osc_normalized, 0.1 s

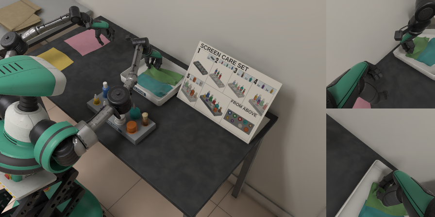R 788 -79 35, -12 3 -99, 99 -6 -13, 0, tips 16 42 123, 21 56 125, 4 55 124, -13 52 122, -28 54 109. L 705 146 145, 8 -12 -99, -95 29 -11, 40, tips 14 -19 124, 21 -74 126, 4 -74 125, -13 -75 122, -28 -76 109. Base. Camera -159 -912 1124, 52 41 -75, 62 -78 1

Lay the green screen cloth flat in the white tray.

[0.008, -0.003, 0.021, 0.004, -0.019, 0.000, 1.00, 0.000, 0.000, 0.000, 0.000, 0.000, 0.000, 0.000, 0.000, 0.000, 0.000, 0.000, 0.000, 0.000, 0.000, 0.000, 0.000, 0.000, 0.000, 0.000, 0.000, 0.000, 0.18, 0.000, 0.000, 0.000, 0.000, 0.000, 0.000, 0.000, 0.000, 0.000, 0.000, 0.000, 0.000, 0.000, 0.000, 0.000, 0.000, 0.000, 0.000]
